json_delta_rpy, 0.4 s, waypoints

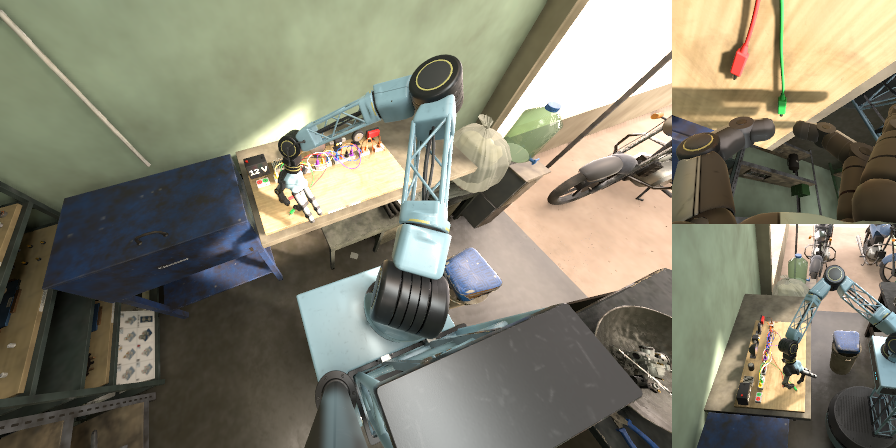R 599 175 64, -22 24 -95, -76 -64 1, 20, tips 0 -23 158, 30 124 157, 0 21 160, -30 125 157. Camera 4 180 855, 48 -17 -86, -33 -94 0

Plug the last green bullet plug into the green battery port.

{"arm": {"position": {"x": -0.4, "y": 1.6, "z": -45.1}, "rotation": {"roll": 6.3, "pitch": 5.1, "yaw": -0.6}, "thumb": {"thumb_x": 0.0, "thumb_y": 0.1, "thumb_z": 0.1}, "index": {"index_x": 0.0, "index_y": -0.7, "index_z": 0.2}, "middle": {"middle_x": 0.0, "middle_y": 0.1, "middle_z": -0.1}, "ring": {"ring_x": 0.0, "ring_y": -0.6, "ring_z": -0.1}}}
